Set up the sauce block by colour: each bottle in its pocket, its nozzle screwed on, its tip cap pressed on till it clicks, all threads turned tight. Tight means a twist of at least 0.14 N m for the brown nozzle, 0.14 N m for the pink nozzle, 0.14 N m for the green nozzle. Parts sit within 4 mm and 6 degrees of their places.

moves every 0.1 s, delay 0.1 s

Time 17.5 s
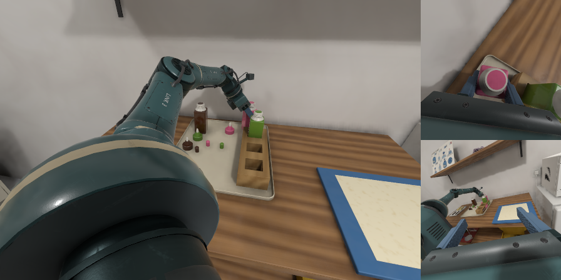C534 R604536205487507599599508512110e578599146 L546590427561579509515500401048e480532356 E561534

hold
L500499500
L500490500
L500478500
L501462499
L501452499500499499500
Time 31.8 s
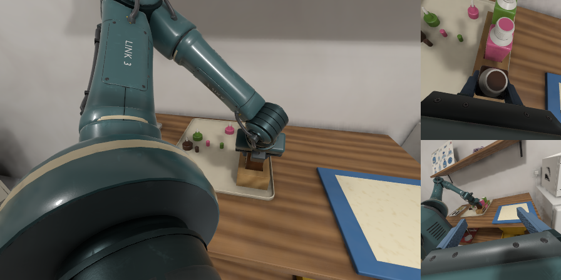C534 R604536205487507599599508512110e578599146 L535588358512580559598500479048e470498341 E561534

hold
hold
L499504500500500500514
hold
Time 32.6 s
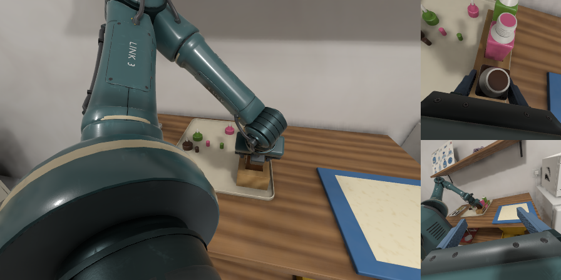C534 R604536205487507599599508512110e578599146 L534589358512580559598500479062e471498341 E561534

L500478500
L500465502499499500500
L499456505498496499500e478485482
L495455518495484498500
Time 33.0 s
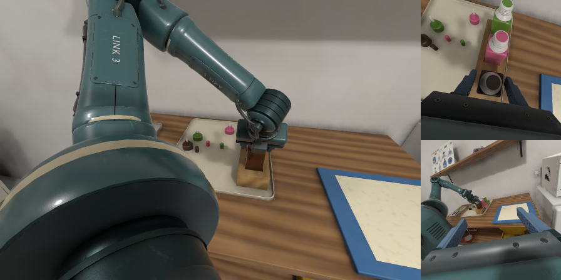C534 R604536205487507599599508512110e578599146 L534578359512580558598500481062e466495338 E561534

L490462532491472498500
L488478542488463497500
L487493546486458496500
L487501547486456496500
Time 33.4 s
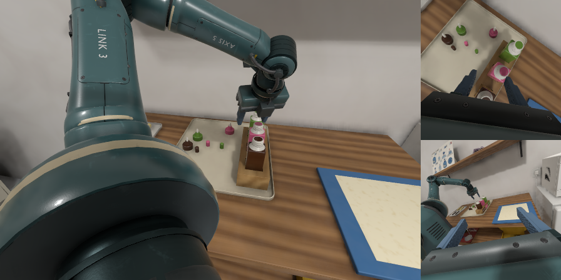C534 R604536205487507599599508512110e578599146 L530565372493588548597496523062e463492335 E561534

L487502548487455495500
L489501548489455493500
L491501548492456489500
L492501549495456487500
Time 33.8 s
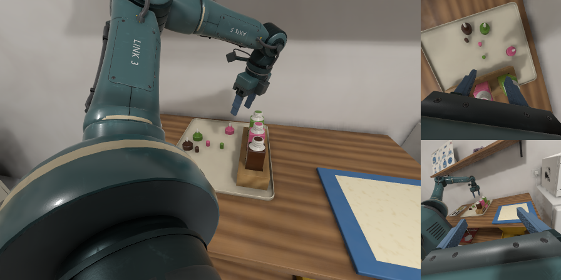C534 R604536205487507599599508512110e578599146 L526566392479596519563498578062e474497341 E561534

L492501550496456486500
L493505547497459487500
L494509543498463488500
L496520536499469490500
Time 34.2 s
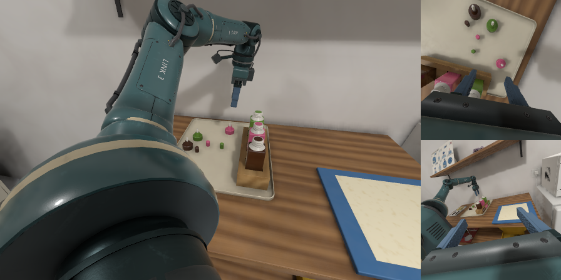C534 R604536205487507599599508512110e578599146 L523567411491600503506498600062e483507347 E561534

L497537528499477493500
L497547518500486496500
L498546508500494498500
L500535502
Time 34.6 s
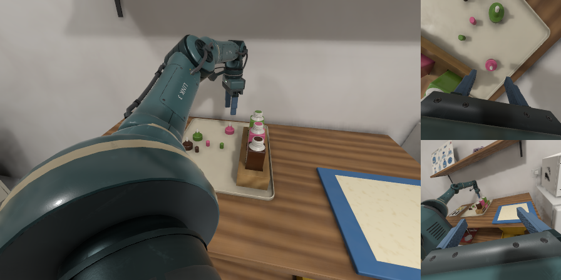C534 R604536205487507599599508512110e578599146 L521583421499600500477500597062e491522353 E561534

L501523501
L500512501
L500506500
L500503500
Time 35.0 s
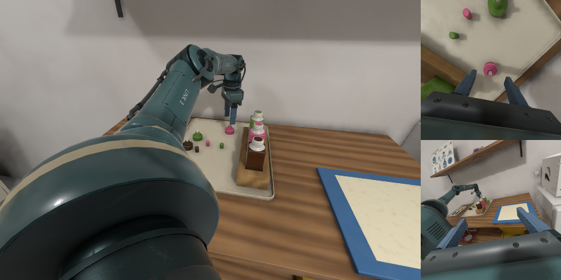C534 R604536205487507599599508512110e578599146 L521592422500600500477500597062e491526354 E561534

hold
hold
hold
L501507500500500500489
L502515500
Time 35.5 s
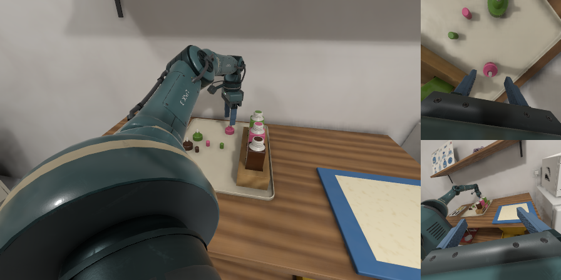C534 R604536205487507599599508512110e578599146 L522592422500600500477500597062e491527354 E561534

L503520500e509505498
L502517501501500500500e513500497
L500509501e509498498
hold
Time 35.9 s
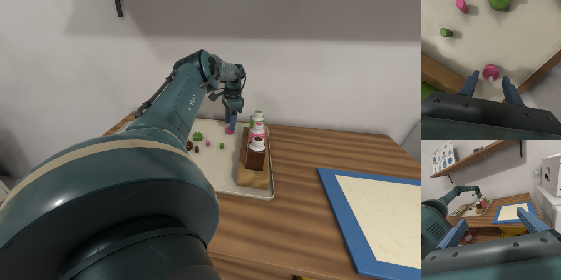C534 R604536205487507599599508512110e578599146 L522600422500600500477500597051e494528354 E561534

hold
hold
hold
R500503500e500503500 L500503500e499502500
R500510500e500510500 L500510500e499509500
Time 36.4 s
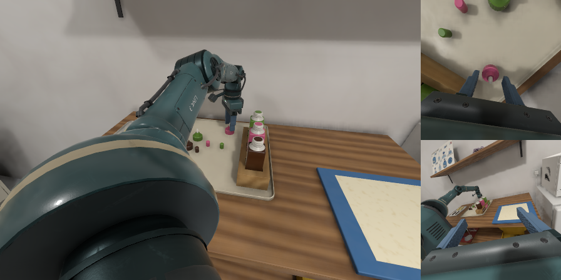C534 R604536205487507599599508512110e578599146 L522600422500600500477499597051e495528354 E561534

R500515500e501516500 L500515500e500515500
R500515500e501515499 L500515500e500515500
R500508500e501509499 L501508501e500509500
Le500502500
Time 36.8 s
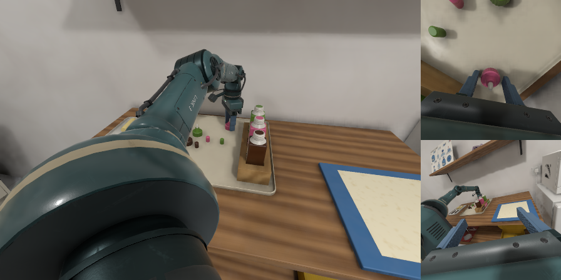C534 R604536205487507599599508512110e578599146 L522600422500600501477499597051e495527353 E561534

R500500500 L500501500
hold
hold
L500500500500500500496
hold
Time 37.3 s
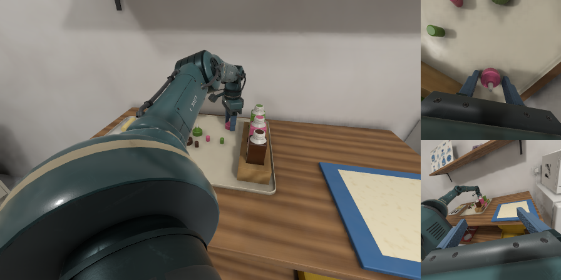C534 R604536205487507599599508512110e578599146 L522600422500600500477500597051e495528354 E561534

L500500500500500500496
L500500500500500500496
hold
L500500500500500500496
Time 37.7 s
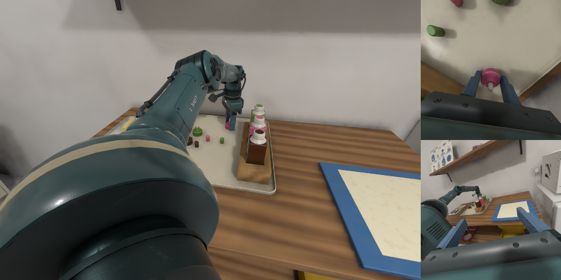C534 R604536205487507599599508512110e578599146 L522600422500600500477500597043e495528354 E561534

hold
L500500500500500500496
hold
L500500500500500500496
hold
L500492500
L500481499
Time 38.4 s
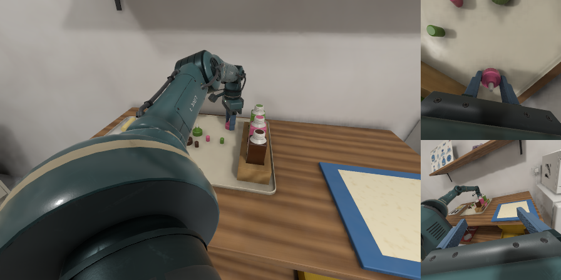C534 R604536205487507599599508512110e578599146 L522600422500600500477500597039e495528354 E561534

L501467496500501500500
L503456493500502500500
L505448486500504500500
L508446478500506500500
